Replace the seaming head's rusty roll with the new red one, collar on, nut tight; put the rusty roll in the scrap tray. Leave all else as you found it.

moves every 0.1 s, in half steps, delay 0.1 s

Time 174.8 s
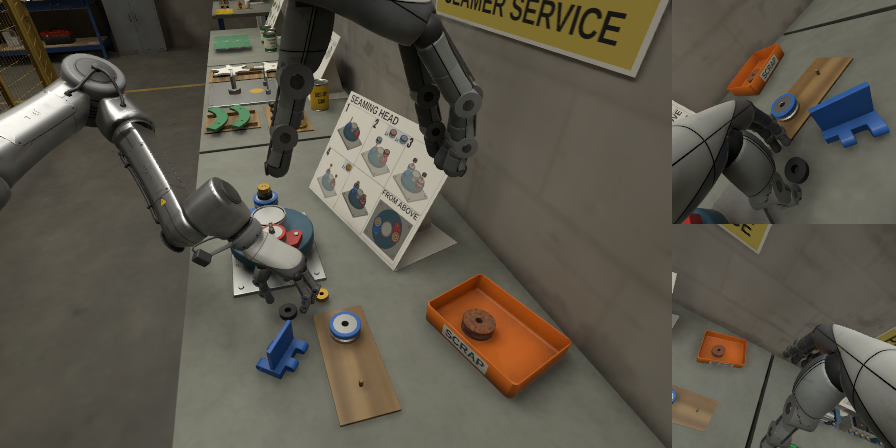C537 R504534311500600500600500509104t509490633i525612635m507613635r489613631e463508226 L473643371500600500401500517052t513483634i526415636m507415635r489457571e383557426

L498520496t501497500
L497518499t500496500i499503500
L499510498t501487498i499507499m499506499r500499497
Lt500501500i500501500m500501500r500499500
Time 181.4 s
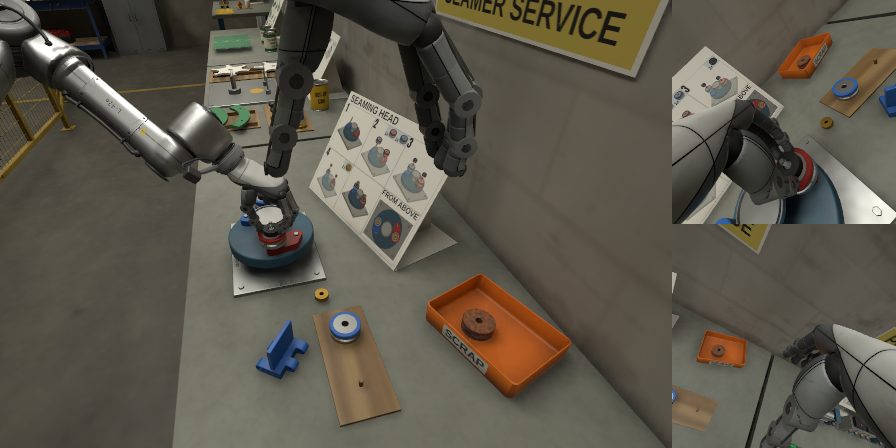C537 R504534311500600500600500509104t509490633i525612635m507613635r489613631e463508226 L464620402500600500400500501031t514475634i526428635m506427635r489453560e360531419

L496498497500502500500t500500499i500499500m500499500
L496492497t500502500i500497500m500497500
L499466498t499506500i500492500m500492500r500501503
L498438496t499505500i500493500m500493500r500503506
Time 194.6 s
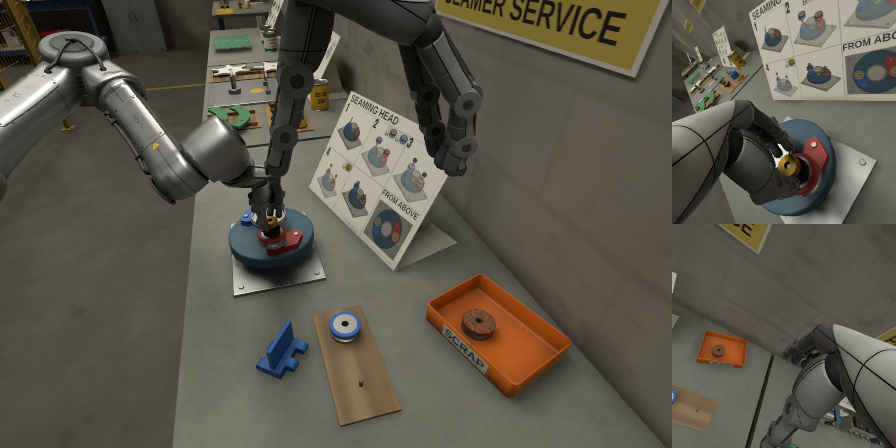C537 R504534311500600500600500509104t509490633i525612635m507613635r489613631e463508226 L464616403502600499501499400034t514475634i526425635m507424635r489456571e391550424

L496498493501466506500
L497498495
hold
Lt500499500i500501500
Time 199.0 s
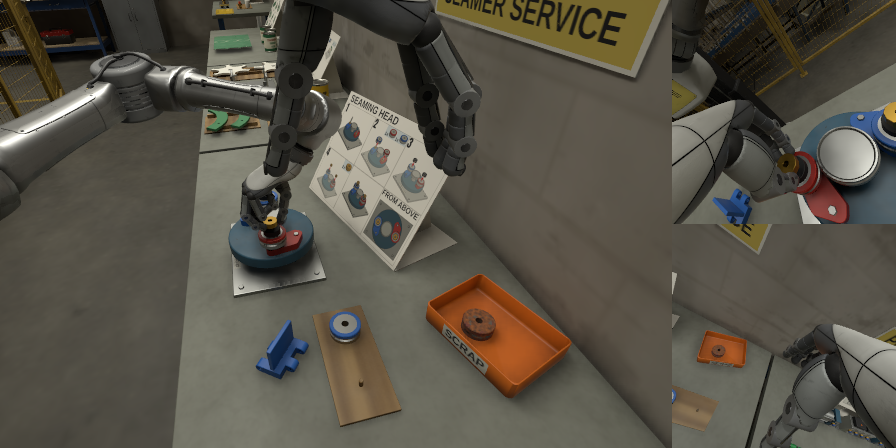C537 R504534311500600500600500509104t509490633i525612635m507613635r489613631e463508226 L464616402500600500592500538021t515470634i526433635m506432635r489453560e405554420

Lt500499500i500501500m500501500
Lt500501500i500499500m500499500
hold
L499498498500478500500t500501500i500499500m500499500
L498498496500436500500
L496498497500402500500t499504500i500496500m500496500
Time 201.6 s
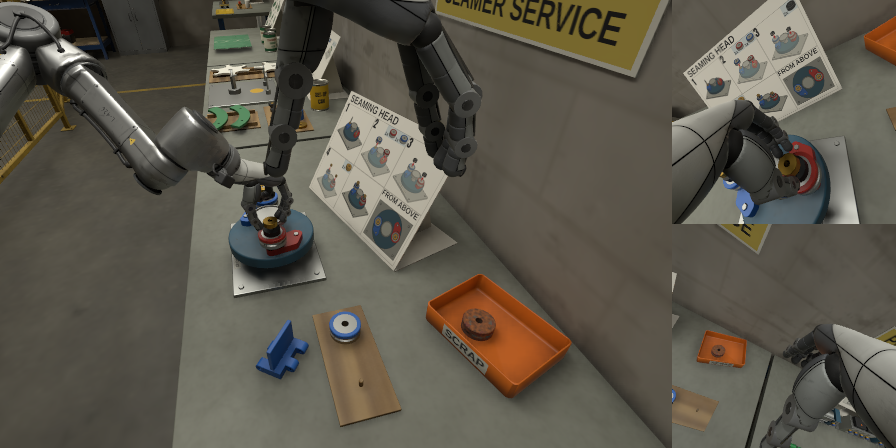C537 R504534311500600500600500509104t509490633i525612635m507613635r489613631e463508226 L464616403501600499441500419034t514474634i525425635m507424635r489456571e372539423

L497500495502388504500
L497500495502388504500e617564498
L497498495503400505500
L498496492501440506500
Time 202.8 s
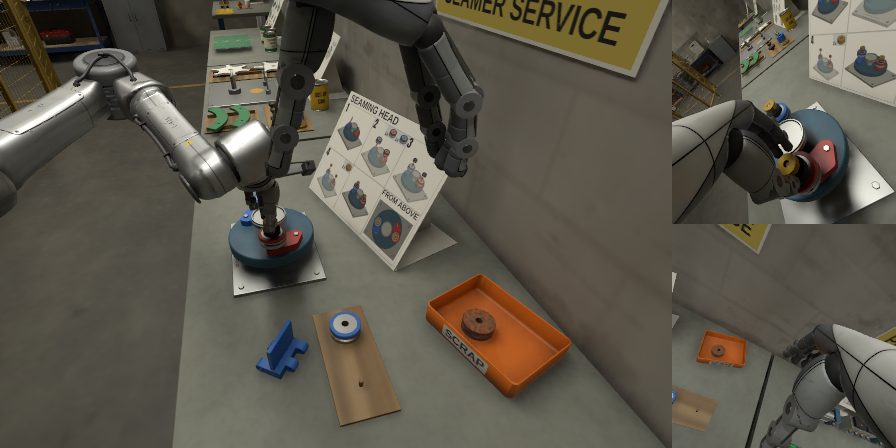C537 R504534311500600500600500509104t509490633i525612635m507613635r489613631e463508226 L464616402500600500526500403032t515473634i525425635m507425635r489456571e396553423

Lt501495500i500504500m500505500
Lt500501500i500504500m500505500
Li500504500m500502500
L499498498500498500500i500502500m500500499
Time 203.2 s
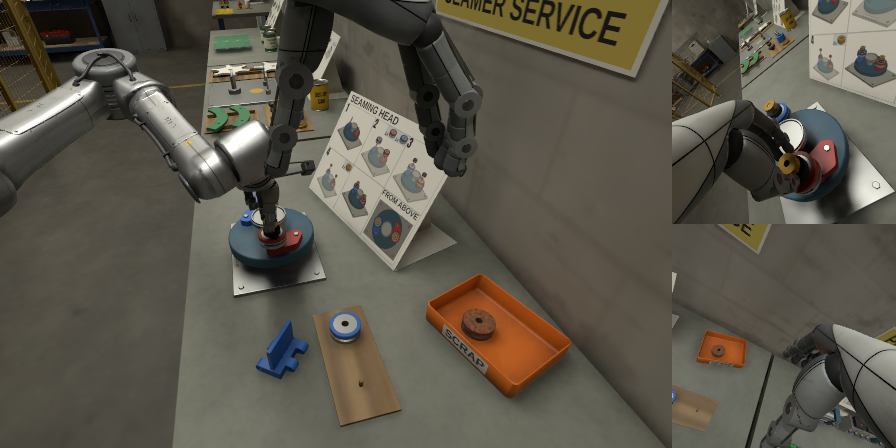C537 R504534311500600500600500509104t509490633i525612635m507613635r489613631e463508226 L464616402500600500526500403026t515473635i526430635m507431636r489456571e396553423

Lt501489498i500502499m500504498r500500499
L498498496499512498500t502480495i499505498m500508497r500500497
L498498496499552498500t502482495
L497498499500590500500t501484496r500500497
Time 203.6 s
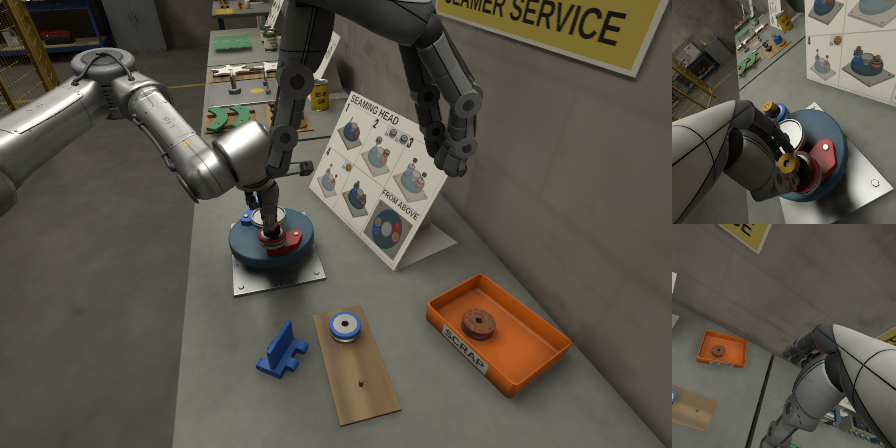C537 R504534311500600500600500509104t509490633i525612635m507613635r489613631e463508226 L464616402500600499511499401022t515470634i526431635m507431635r489456568e392551423

L497498499500608500500t501483495i499507498m499509497r500500497
L497498499499614498500t502481495i499508498r500500497
L497498499499614498500t502478493i499509497m500510496r500500497
L496496497499614498500t502478493r500499497
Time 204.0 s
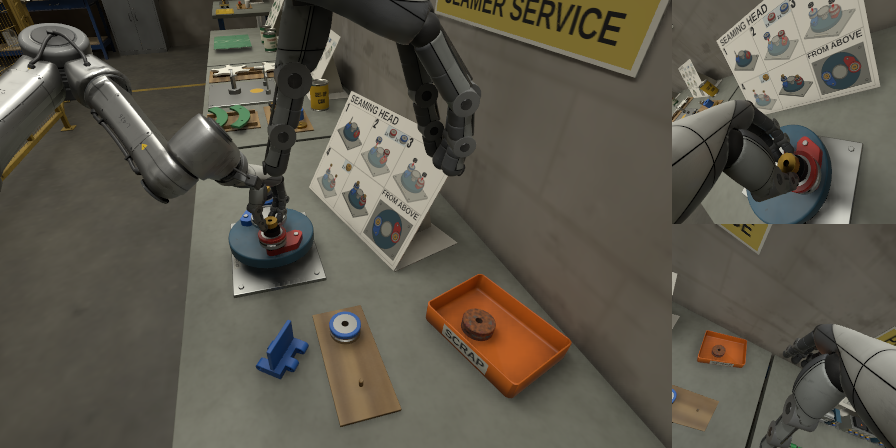C537 R504534311500600500600500509104t509490633i525612635m507613635r489613631e463508226 L464616402498600500435499424022t515469634i526431635m506432635r489456565e371539423

L496498497498614496500t502478493r500499497
L496498497498608496500t502479493r500499497
L496496497498590496500t502479494i498509498m499510496r500499498
L499496498497570499500t501480494m499511496
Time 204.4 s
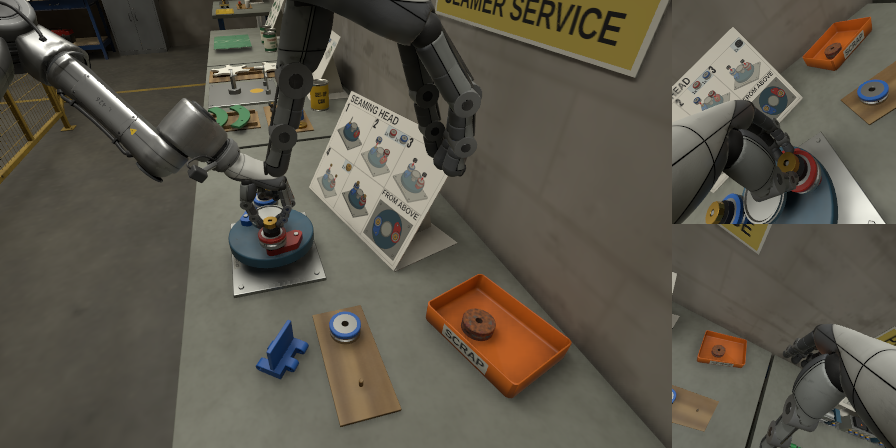C537 R504534311500600500600500509104t509490633i525612635m507613635r489613631e463508226 L464616402499600501400499490021t515468634i526430635m507431635r489455561e360528418

L500496500497562499500t501480494r500498499
L498498501499560498500t501480494
L497498499499560498500t501480494
L499498498500560500500t501480494i498511497m500510496
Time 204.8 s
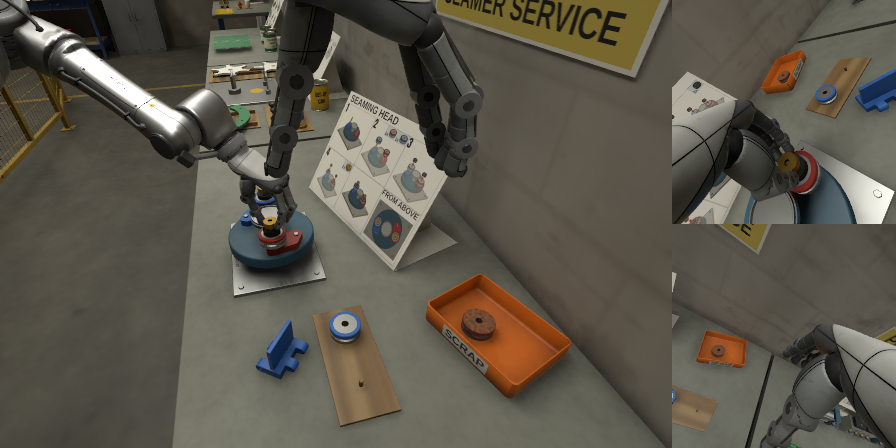C537 R504534311500600500600500509104t509490633i525612635m507613635r489613631e463508226 L464616402500600500406500535021t515468634i526430635m506432635r489453560e361528418

L499498498500560500500t501480494
L499498498501576502500t501480494
L498498496499598503500t501480494
L498498496499610503500t501481494
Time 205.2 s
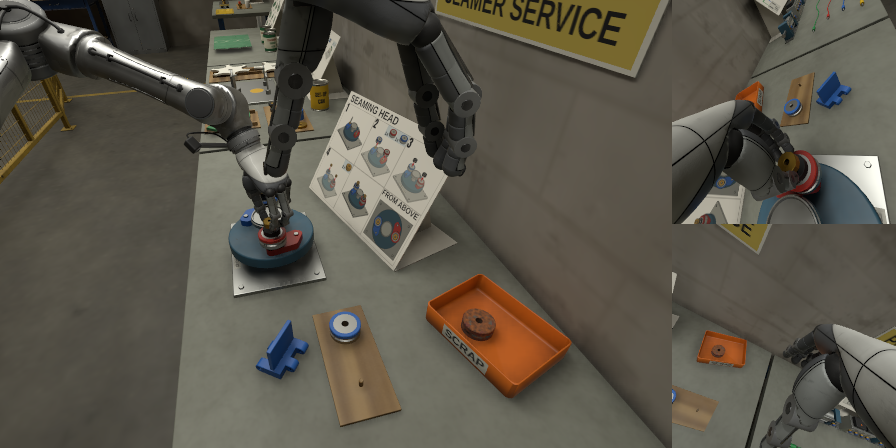C537 R504534311500600500600500509104t509490633i525612635m507613635r489613631e463508226 L464616402501600501440500580021t515468634i525430635m506431635r489453560e369536422

L498498496499612503500t501481494
L498498496499614503500t501480494e600562510
L498498496501614502500t500480494
L498498496502614504500t500480494
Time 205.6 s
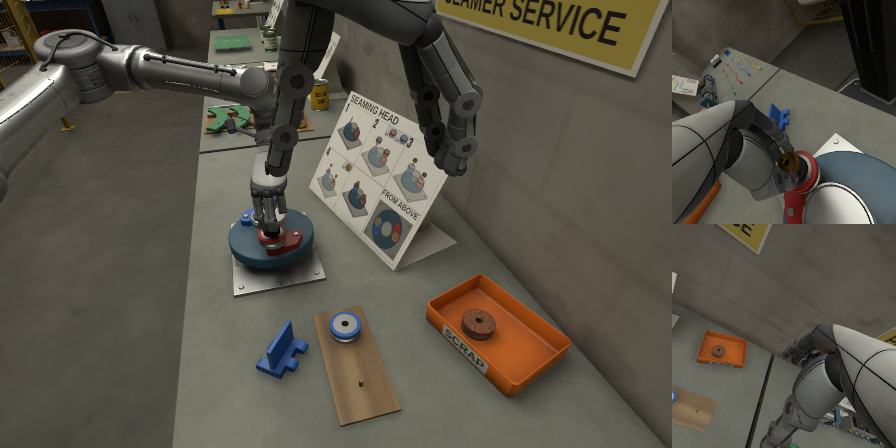C537 R504534311500600500600500509104t509490633i525612635m507613635r489613631e463508226 L464616402501600499509501600021t515468634i525430635m506431635r489453560e382545424

L496498497504612503500t500480493
L496498497504612503500t500480493e580538484
L496498497504612503500t500480493e574518481
L497496499504580503500t500480494
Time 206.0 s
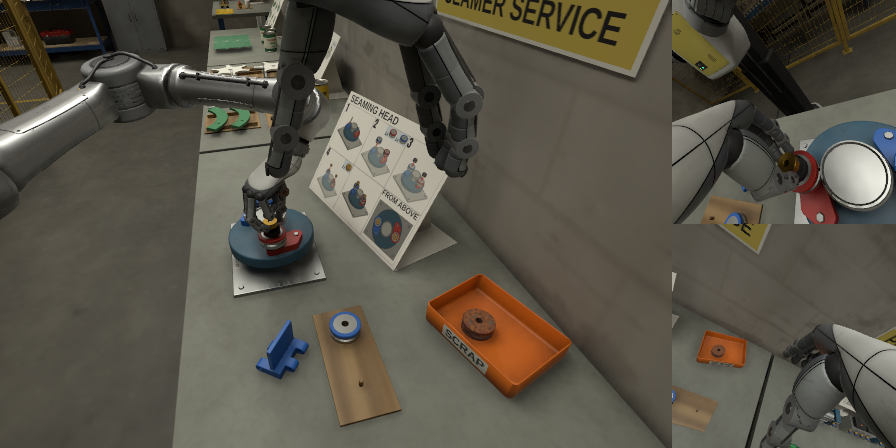C537 R504534311500600500600500509104t509490633i525612635m507613635r489613631e463508226 L464616402501600499585500552021t515469634i525431635m506432635r489453560e403554421

L497496499504536503500t500480494m500509497e525500491
Lt500480494i499510497
Lt499486496i499507498m500506498
Lt499486497
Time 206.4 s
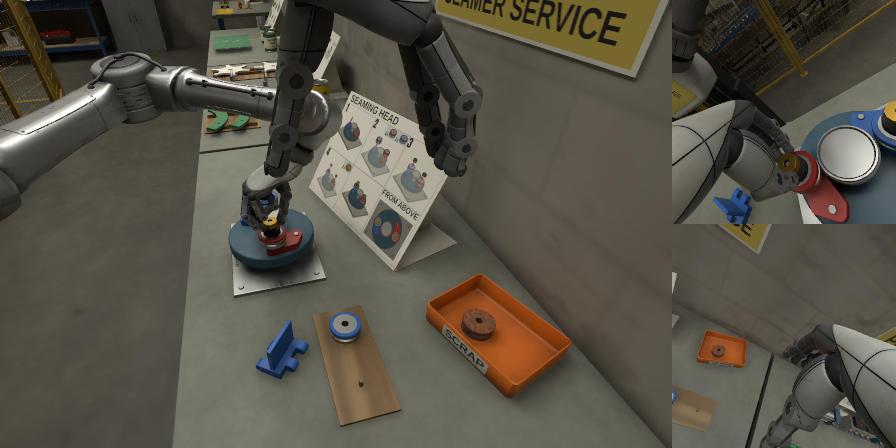C537 R504534311500600500600500509104t509490633i525612635m507613635r489613631e463508226 L464616402500600500592500538021t515469634i526431635m506432635r489453560e405554420

Lt500494499i499503499m500503499
L497498499500498500500t500499500i499500500m500501500
Lt500500499i500499500m500499500
Lt500500499e510496497
L499498498502468499500t500500499i500499500m500499500e497484499
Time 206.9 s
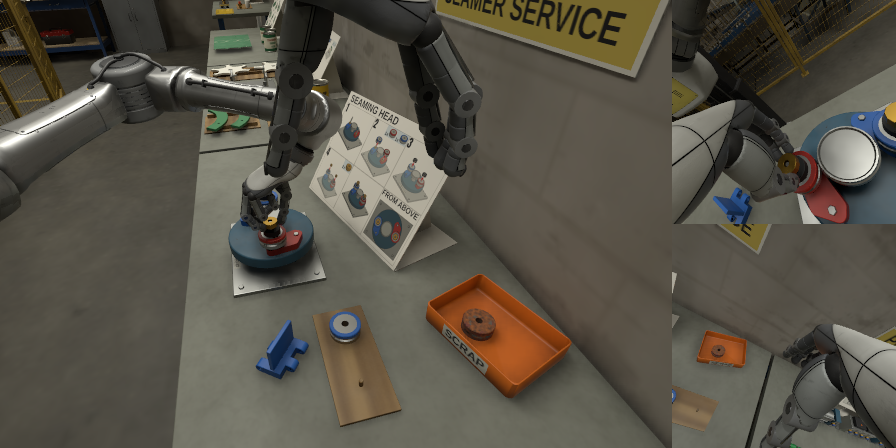C537 R504534311500600500600500509104t509490633i525612635m507613635r489613631e463508226 L464616402500600500592500539025t515471634i525429636m506430636r489453560e405554420

L498498496502422499500t500501500i500498500m500498500
L496496497500396500500t499504500i500495500m500494499r500501502
L496496500499388498500t499505500r500502505
L497496499499386498500t500503500r500501506
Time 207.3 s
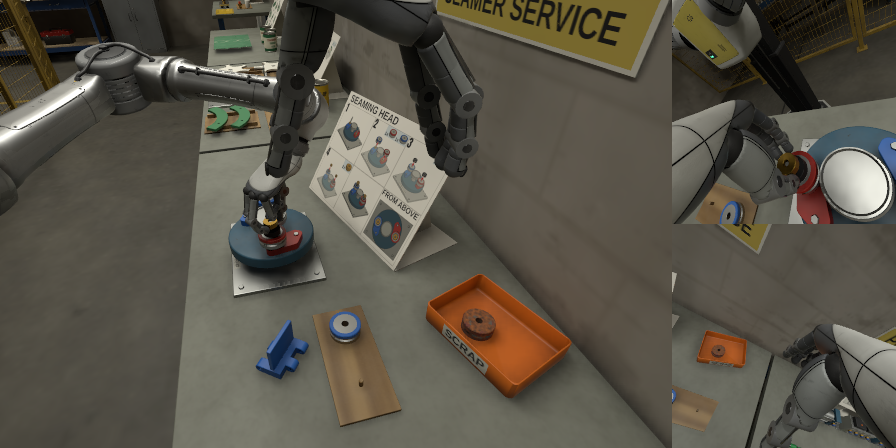C537 R504534311500600500600500509104t509490633i525612635m507613635r489613631e463508226 L464616402500600501548499588033t514475634i525425636m506425635r489454562e395549422

L499496498499386498500t500500501r500501506
L498496496499386498500r500501505
L496496497499388498500t500499500r500502504
L497496499498388496500r500501503
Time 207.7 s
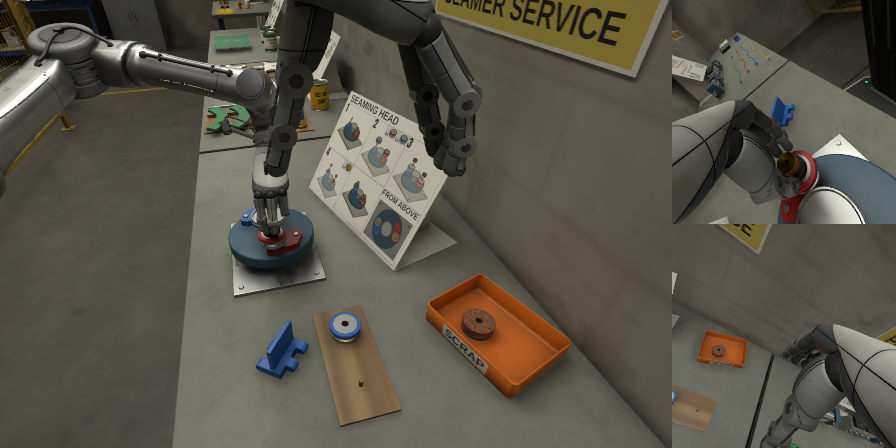C537 R504534311500600500600500509104t509490633i525612635m507613635r489613631e463508226 L464616402498600501467498594035t514475635i525424636m506424635r489456569e377540423

L497496499500390496500
L496496497500404496500r500500501
L497496495500422496500
L498496496501434497500
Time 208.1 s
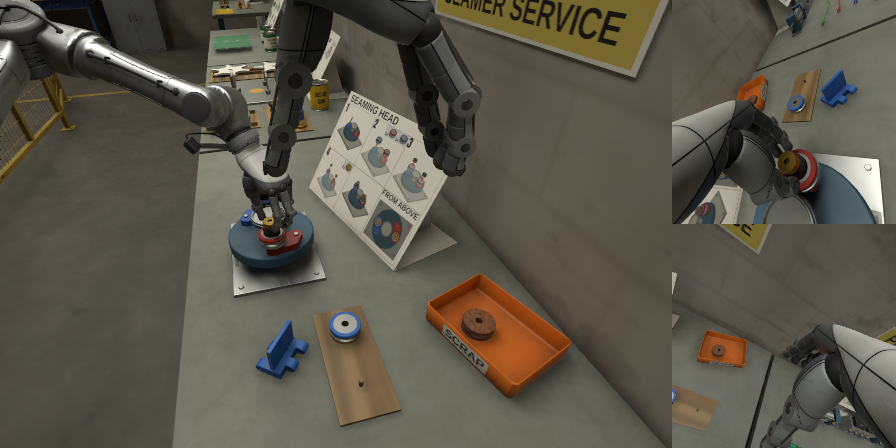C537 R504534311500600500600500509104t509490633i525612635m507613635r489613631e463508226 L464616403498600501417498555035t514475634i525424636m506424635r489456571e365533420

L500498496501438497500
L499498494500438496500
L498496492498438496500
L498496492499438498500
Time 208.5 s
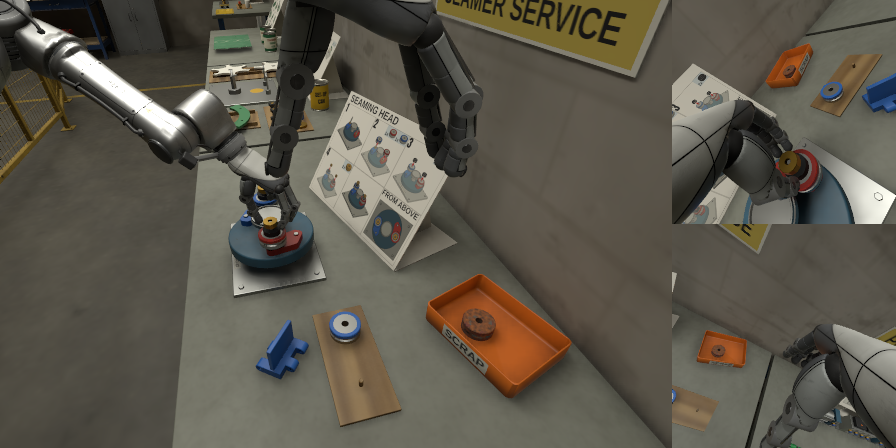C537 R504534311500600500600500509104t509490633i525612635m507613635r489613631e463508226 L464616403499600500400499506035t514475634i525424636m506424635r489456571e360528418

L497500495502428499500
L500498496501410497500
L501498497501394497500
L501498497502388499500
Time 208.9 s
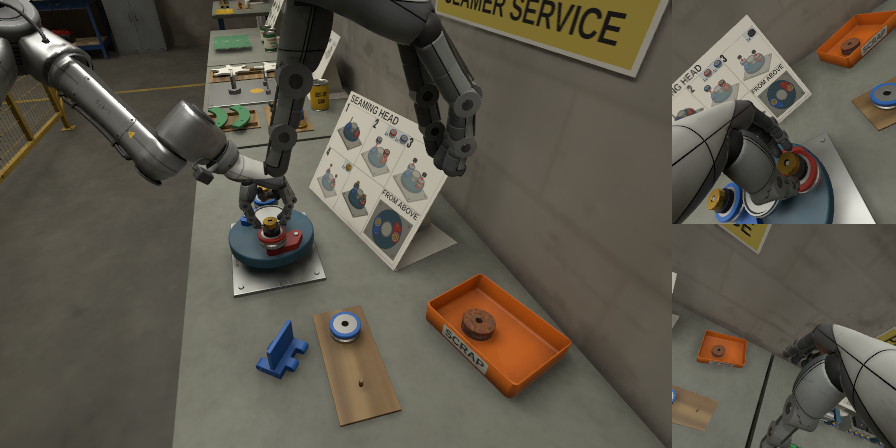C537 R504534311500600500600500509104t509490633i525612635m507613635r489613631e463508226 L464616402500600499417499445035t514475634i525424636m506424635r489456571e365533420

L498498496503388501500e598576527
L498498496501388502500
L499498494502388504500e619564506
L497500495502390504500
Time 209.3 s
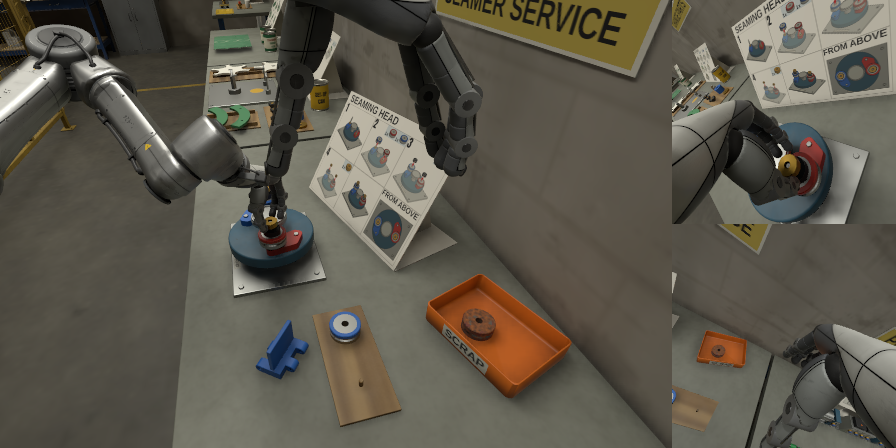C537 R504534311500600500600500509104t509490633i525612635m507613635r489613631e463508226 L464616403502600498475499403035t514475634i525424636m506424635r489456571e379544424

L499496494503410505500
L497496495503452505500
hold
L495498496
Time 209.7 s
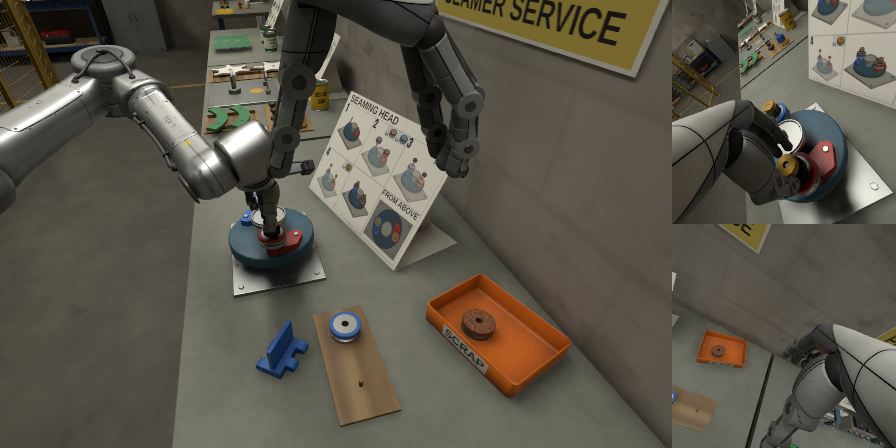C537 R504534311500600500600500509104t509490633i525612635m507613635r489613631e463507226 L464616402501600500526500404035t514475634i525424636m506424635r489456571e395551423

hold
L498498496498500501500t500498500i500504500m501502500
Lt501496500i500505500m501504500
Li500505500
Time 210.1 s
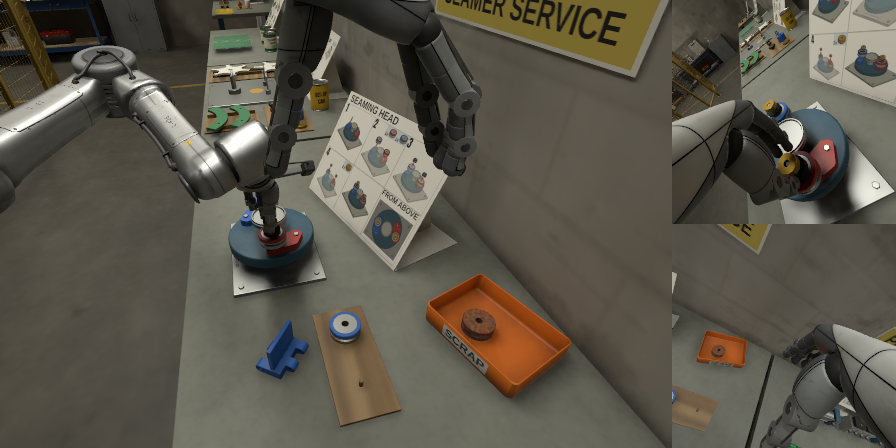C537 R504534311500600500600500509104t509490633i525612635m507613635r489613631e463507226 L464616402500600500526500404032t515474634i525426636m507425635r489456571e396552423

L498498496t501496501i500506500m500504501
Li500506500m500504501
Lt500501500i500501500m500505500
Lm500506499
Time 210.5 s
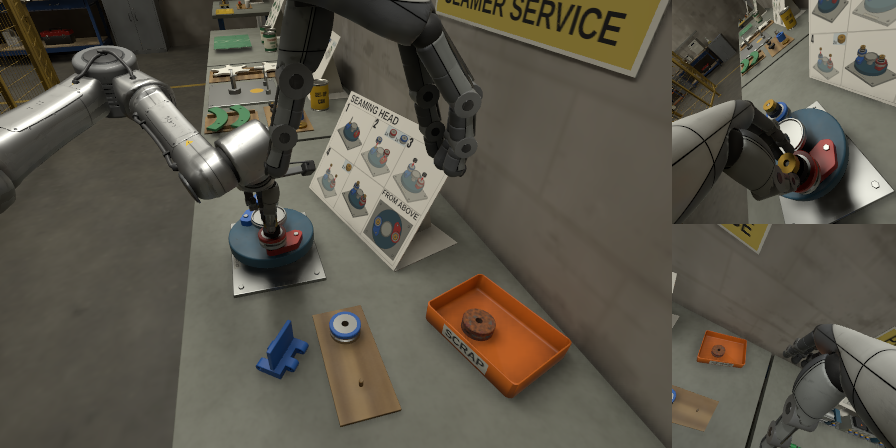C537 R504534311500600500600500509104t509490633i525612635m507613635r489613631e463507226 L464616402500600500526500404025t515472635i526430636m507430636r489456571e396552423

Lt501492499i500505499m500502499
L498498496500522500500t502484497i499509498m499506498r500500497
L498498496500564500500t502480495i499511497m499508496
L497498499500598500500t502483495i498510497r500500497
L497498499501610497500t502481494i498511496m500509496r500500497
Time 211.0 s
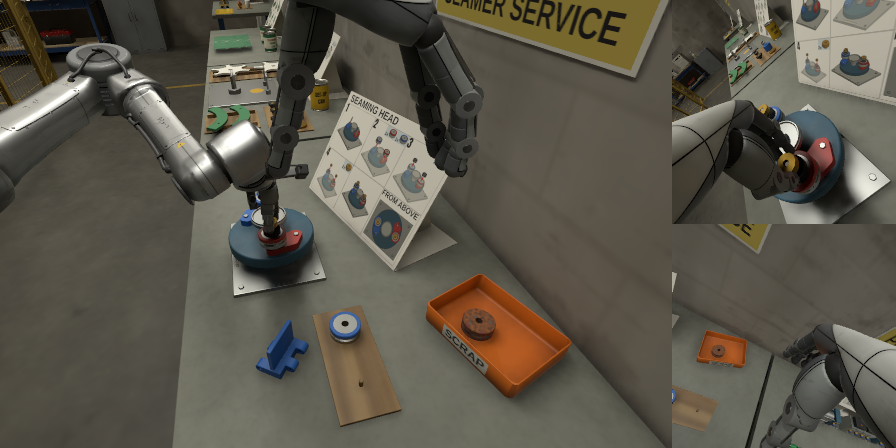C537 R504534311500600500600500509104t509490633i525612635m507613635r489613631e463507226 L464616402499600500496500400021t515469635i526432636m506431635r489456569e387548424

L496496497501614497500t502479493m500509496r500500497
L496496497499614498500t502477492i498512496m500510496r500500497
L496496497499614498500t502477492r500499497
L496496497499612498500t502477493r500499497e428448475
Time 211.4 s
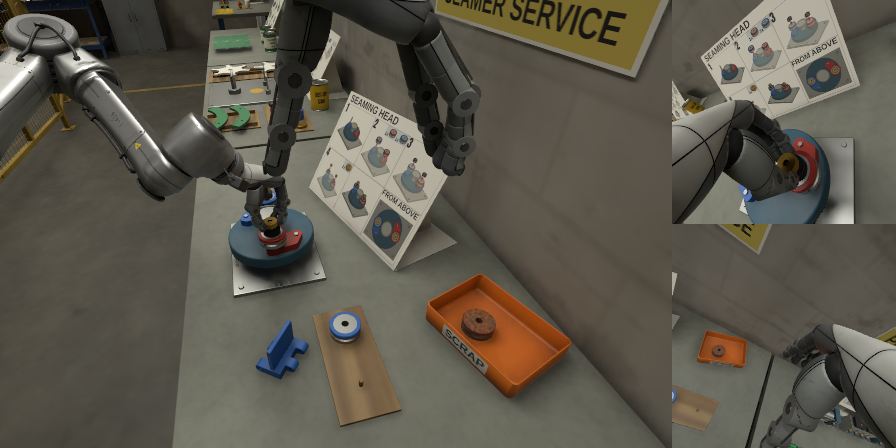C537 R504534311500600500600500509104t509490633i525612635m507613635r489613631e463508226 L464616402499600500423499436021t515469634i526432635m507431635r489456565e366534421

L496496497497604499500t502478493r500499497
L497496499496584497500t501478493r500499497
L497496499496568497500t501478493
L497496499499562498500t501478493r500499499
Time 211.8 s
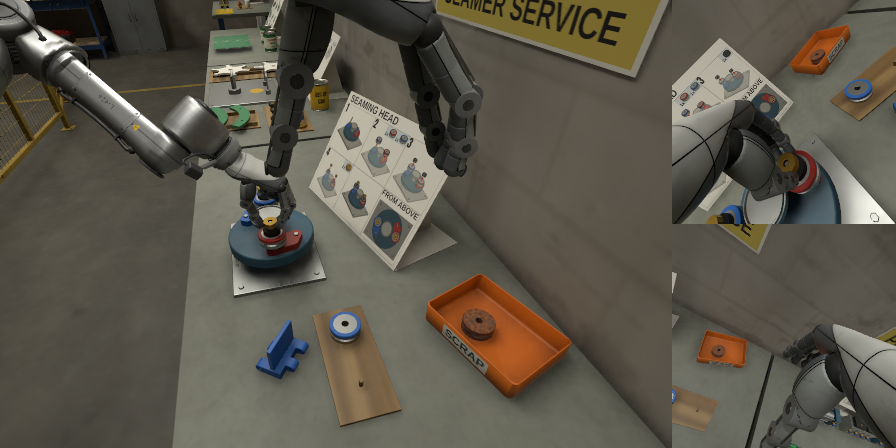C537 R504534311500600500600500509104t509490633i525612635m507613635r489613631e463508226 L464616402499600500400499501021t515469634i526432636m507431635r489455561e359529418

L498496501499560498500t501478493i498513496
L498496501500560500500t501478493
L499496498500562500500t501478493
L499498498500568500500t501478493
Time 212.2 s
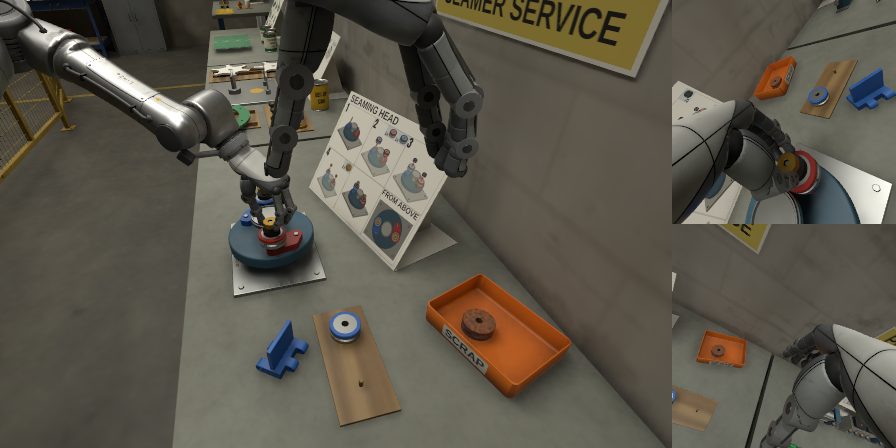C537 R504534311500600500600500509104t509490633i525612635m507613635r489613631e463508226 L464616402500600500408500539021t515468634i527431636m507431635r489454561e361530419

L499496498501586502500t501478493
L498496496499602503500t501478493
L500496496499610503500t501479493
L498496496499612503500t501478493
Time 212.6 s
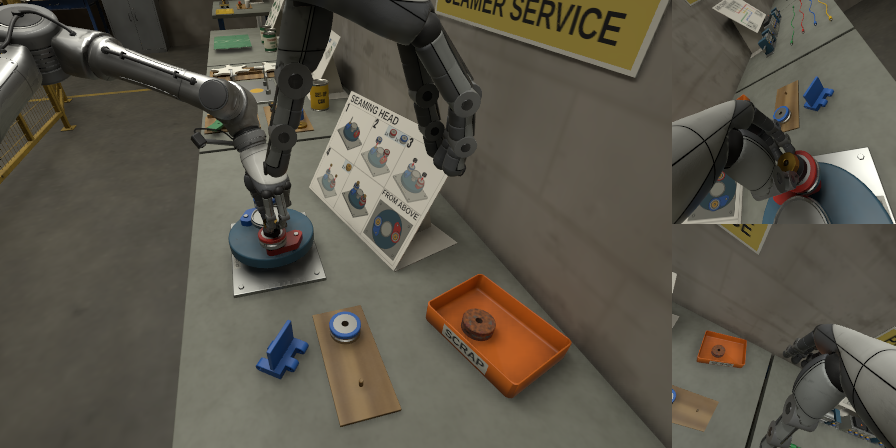C537 R504534311500600500600500509104t509490633i525612635m507613635r489613631e463508226 L464616402501600500456500590021t515468634i526432636m507431635r489454561e375539423

L498496496501612502500t501478493
L498496496501614502500t501478493
L498496496502614504500t501478493e599544490
L498498496502612504500t501478493
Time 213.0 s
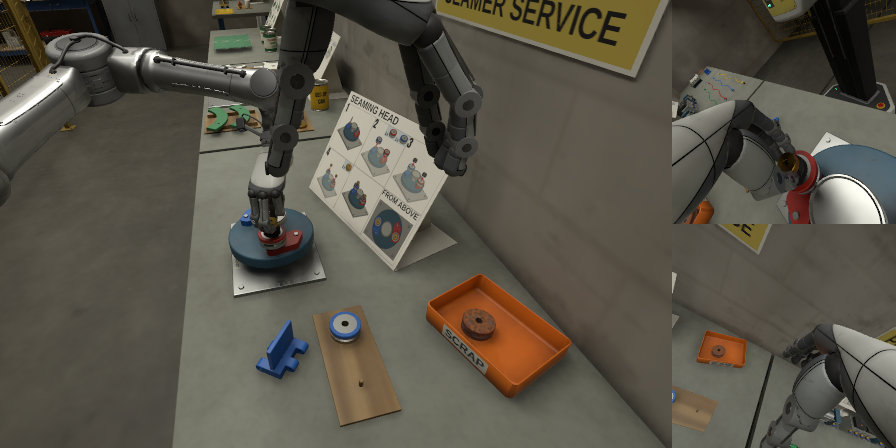C537 R504534311500600500600500509104t509490633i525612635m507613635r489613631e463508226 L464616402502600499537500593021t515469634i526432636m507431635r489454561e394549423

L498496496504612503500t501478493
L498496496504604503500t501478493
L498496496504564503500t501478493
Lt501478493
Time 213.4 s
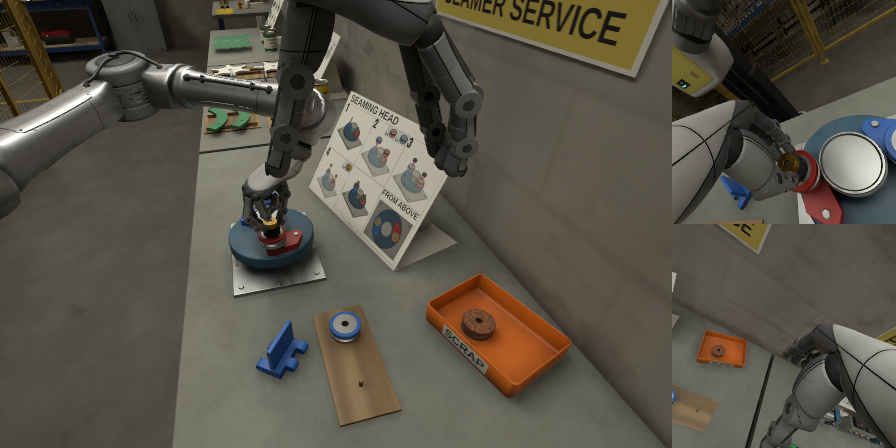C537 R504534311500600500600500509104t509490633i525612635m507613635r489613631e463508226 L464616402501600499588500547021t515469634i526432636m507431635r489454561e403554421

Lt501478493i497513496
Lt501478493m500509497
Lt500484496i498509498m500507498
Lt500495499i500503499m500502499
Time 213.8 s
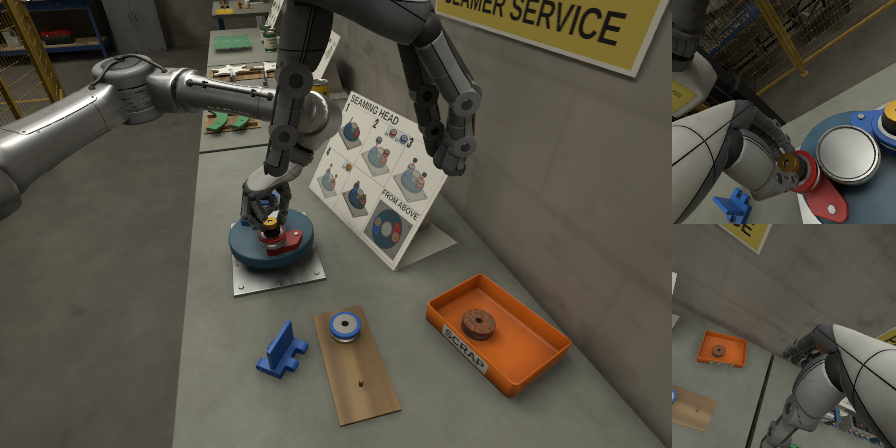C537 R504534311500600500600500509104t509490633i525612635m507613635r489613631e463507226 L464616402500600499592500539021t515469634i526432636m507431635r489454561e405554420

Lt500501500i501500500m500500499
Li500499500
L497498499500490500500m500499500
L497498499500450500500t500500499i499499500
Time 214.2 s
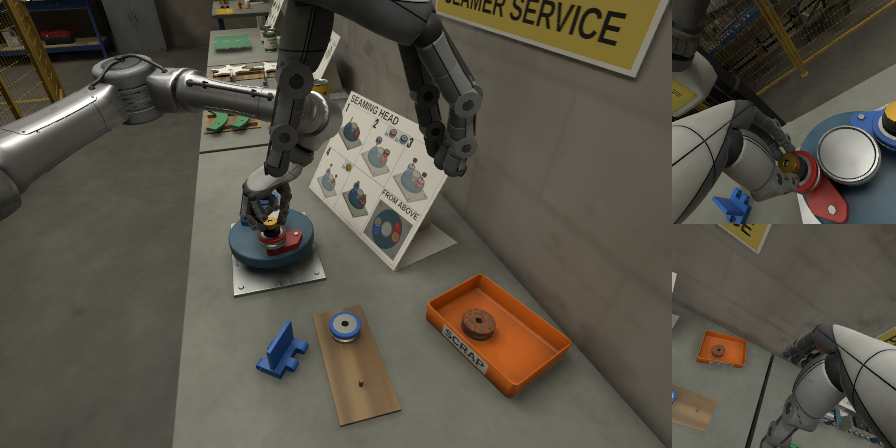C537 R504534311500600500600500509104t509490633i525612635m507613635r489613631e463508226 L464616402500600500591500541025t515471634i527430636m507430635r489454561e405554420

L496498497500410500500t500503499i500497499m500497500e462482509
L496496497500390500500t499505500i500493499m500494500r500501503
L497496499499386498500t499505500i500494499m500495500r500502506
L497496499499386498500t500502500i499497500r500503507
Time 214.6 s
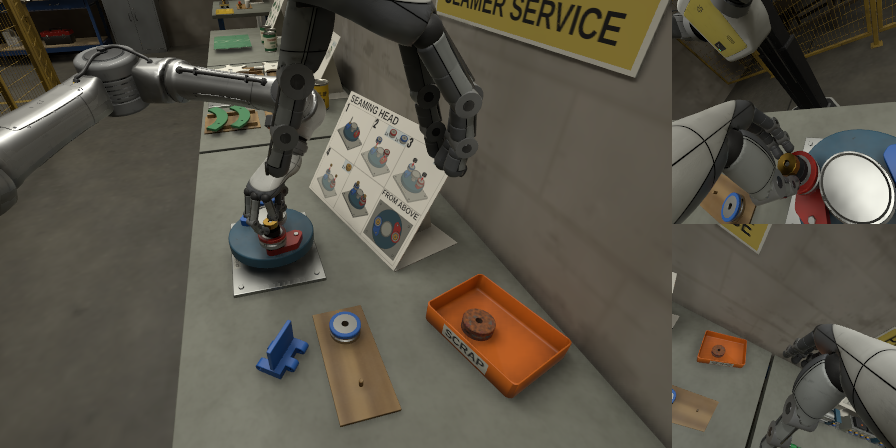C537 R504534311500600500600500509104t509490633i525612635m507613635r489613631e463508226 L464617402499600501549500587033t514475634i527425635m507425635r489455562e397551422

L497496499499388498500t500499500r500501506
L497496499499388498500r500500505
L497496499501388497500
L497496499501388497500
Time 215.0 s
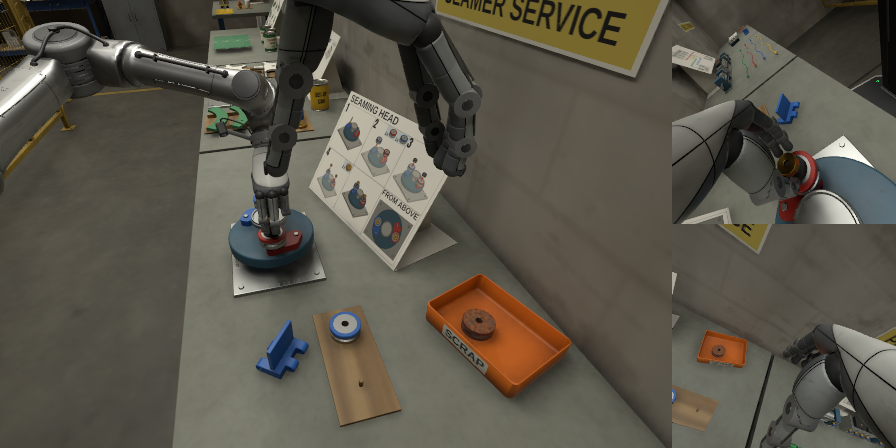C537 R504534311500600500600500509104t509490633i525612635m507613635r489613631e463508226 L464617402498600501469499595035t514475634i526424635m507424635r489456570e379542423

L497496499500394496500
L496496497500410496500
L496498497500428496500
L498498496500436496500
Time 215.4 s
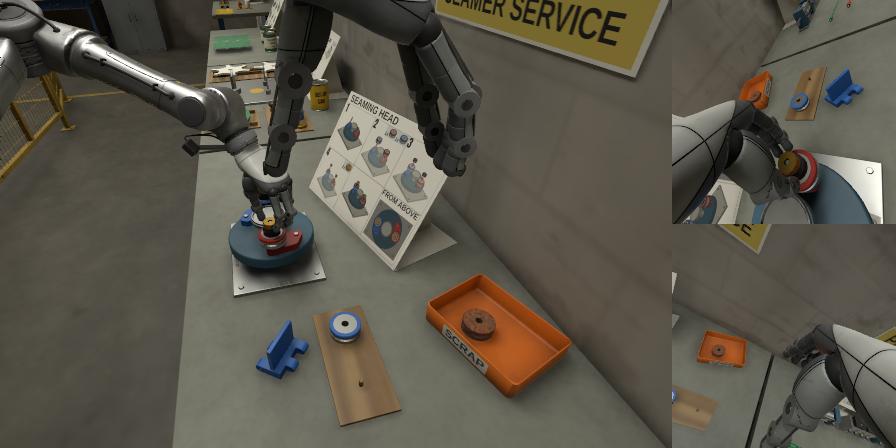C537 R504534311500600500600500509104t509490633i525612635m507613635r489613631e463508226 L464616403498600501411498546034t514475634i526424635m507424635r489456571e363530419

L498498496501438497500e480488493
L496496493499438498500
L498496492499438498500
L497498495501438497500
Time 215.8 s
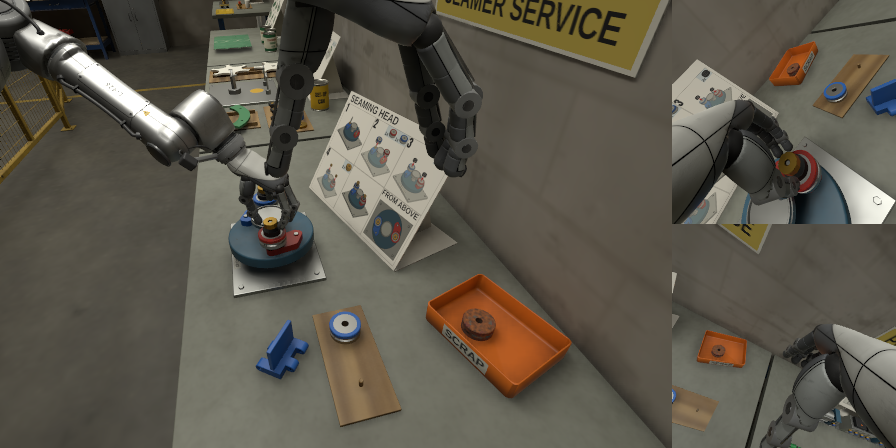C537 R504534311500600500600500509104t509490633i525612635m507613635r489613631e463508226 L464616402498600500400498501034t514475634i526424635m507424635r489456571e360528418

L500500496501422497500
L500498496501402497500
L501498497502390499500
L499498498502388499500
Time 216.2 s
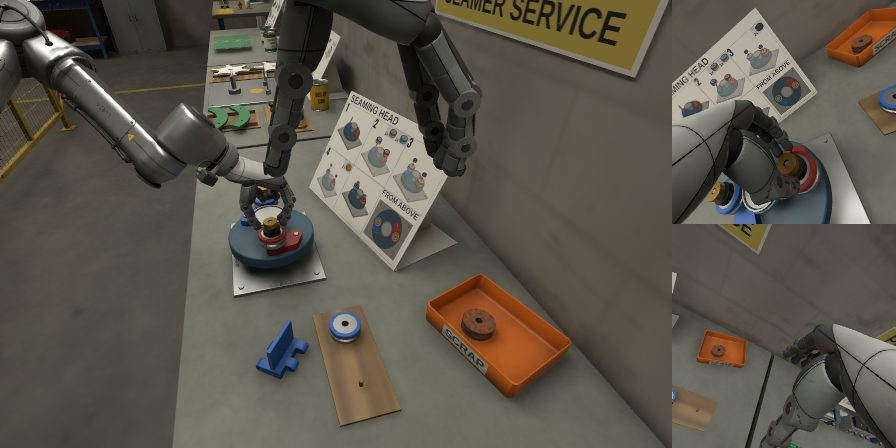C537 R504534311500600500600500509104t509490633i525612635m507613635r489613631e463508226 L464616402500600499421500438034t514475634i526424635m507424635r489456571e366535421

L498498496501388502500
L498498496502388504500e617580515
L497500495502388504500
L497498495502390504500
